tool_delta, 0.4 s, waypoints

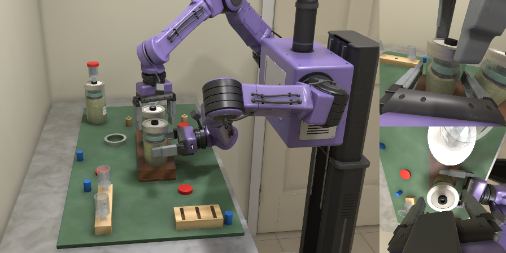R -97 557 1294, 0 100 0, 91 0 42, 92. L -100 631 1294, -99 11 -13, -13 0 99, 94. Base. Camera 735, 0 40 92, 100 -1 0

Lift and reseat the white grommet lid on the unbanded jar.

R527513420500500500500 L496495461500500500500 B500500501
